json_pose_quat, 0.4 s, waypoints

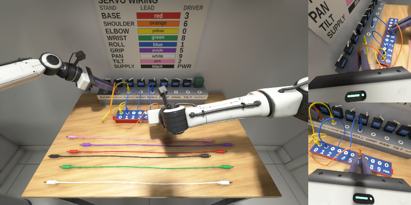R 536 -24 852, 71 13 -69, 18 -98 0, 10. L 641 197 901, 34 -63 -70, -88 -47 -1, 11. Base. Head 0 46. Camera 148 0 1305, 70 0 -71, 0 -100 0
{"right": {"position": [0.536, -0.024, 0.852], "rotation": [0.035, -0.917, -0.081, -0.389], "gripper": 0.010}, "left": {"position": [0.641, 0.197, 0.901], "rotation": [0.197, 0.790, -0.474, 0.336], "gripper": 0.011}, "base": [0.000, 0.000, 0.000], "head": [0.001, 0.798]}

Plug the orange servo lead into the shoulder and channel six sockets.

{"right": {"position": [0.536, -0.023, 0.841], "rotation": [0.029, -0.920, -0.087, -0.382], "gripper": 0.000}, "left": {"position": [0.641, 0.197, 0.888], "rotation": [0.196, 0.792, -0.475, 0.330], "gripper": 0.000}, "head": [0.003, 0.794]}
